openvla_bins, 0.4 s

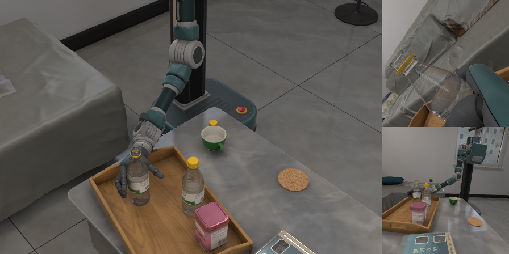R -142 162 1525, 47 62 -62, -88 31 -36, 96, tips 15 -12 123, 21 106 124, 4 106 125, -13 107 122, -28 104 102. Camera 1249, 0 -75 -66

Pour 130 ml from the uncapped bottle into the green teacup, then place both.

128 128 128 128 128 128 205 128 139 129 128 117 129 128 117 128 128 116 128 128 121 131
